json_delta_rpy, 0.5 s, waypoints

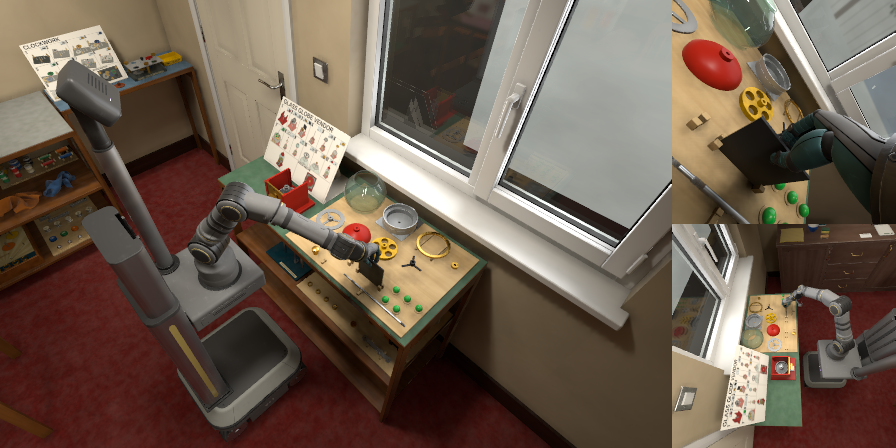R 423 -370 906, 9 -15 -98, 100 1 9, 0, tips 13 34 105, 20 47 105, 5 47 106. Base. Camera -182 -842 1920, 47 49 -74, 73 -69 0

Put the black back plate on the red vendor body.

{"arm": {"position": {"x": 0.4, "y": 0.0, "z": 18.2}, "thumb": {"thumb_x": 1.9, "thumb_y": 16.7, "thumb_z": -6.9}, "index": {"index_x": -0.9, "index_y": -7.2, "index_z": -2.9}, "middle": {"middle_x": -1.0, "middle_y": -9.6, "middle_z": -4.6}}, "base": {"forward": 0.0, "left": 0.1, "turn_left": 0.0}}
